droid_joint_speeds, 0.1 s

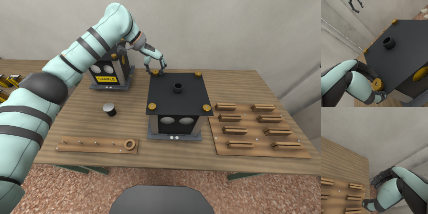R joints 74 110 -35 118 121 -111 103, 442 -418 1122, 0 0 -100, 82 -57 0, 36, tips 12 15 104, 17 64 105, 4 64 105. L joints 87 37 -45 70 127 -97 -7, 586 40 1001, -1 0 -100, -8 100 0, 32, tips 13 -17 105, 18 -61 105, 3 -61 105. Torso joints 190. Base. Head 2 42. Camera 175 2 1301, 60 2 -80, 3 -100 -1

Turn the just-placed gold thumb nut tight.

[0.00, 0.01, 0.00, 0.01, 0.01, 0.00, 0.01, 0.56, 0.000, 0.000, 0.000, 0.000, 0.000, 0.000, 0.000, 0.000, 0.000, -0.10, 0.21, 0.01, 0.38, -0.10, 0.12, 0.24, 0.60, 0.000, 0.000, 0.000, 0.000, 0.000, 0.000, 0.000, 0.000, 0.000, 0.000, 0.000, 0.000, 0.00, 0.00, 0.00]
